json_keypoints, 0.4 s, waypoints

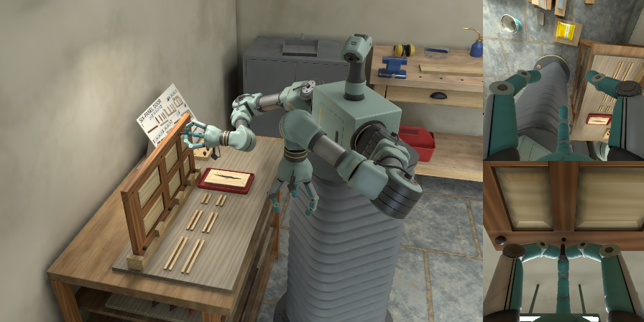R 520 -376 1140, 82 -57 0, 49 71 50, 10, tips 0 -14 131, 11 6 132, -11 6 132. L 372 291 1235, 0 0 -100, 100 0 0, 80, tips 0 48 146, 41 -24 147, -41 -24 147. Base. Camera 823 1202 2012, -27 -80 -53, -94 33 -3
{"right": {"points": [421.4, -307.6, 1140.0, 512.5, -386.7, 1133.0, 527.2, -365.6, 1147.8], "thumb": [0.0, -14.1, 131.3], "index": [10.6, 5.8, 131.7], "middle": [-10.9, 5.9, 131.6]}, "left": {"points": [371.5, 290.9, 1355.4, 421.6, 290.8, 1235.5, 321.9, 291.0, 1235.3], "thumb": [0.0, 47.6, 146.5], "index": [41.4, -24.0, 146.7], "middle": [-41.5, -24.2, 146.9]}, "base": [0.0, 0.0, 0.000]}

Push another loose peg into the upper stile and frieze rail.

{"right": {"points": [427.6, -309.7, 1131.7, 521.2, -385.3, 1127.1, 531.1, -371.1, 1137.1], "thumb": [0.0, -9.6, 128.9], "index": [2.8, 1.7, 126.6], "middle": [-3.4, 2.4, 126.4]}, "left": {"points": [371.7, 291.0, 1355.3, 421.8, 290.9, 1235.4, 322.0, 291.1, 1235.2], "thumb": [0.0, 46.8, 146.6], "index": [41.7, -24.0, 147.1], "middle": [-41.4, -24.1, 147.0]}, "base": [-0.2, -0.1, 0.001]}
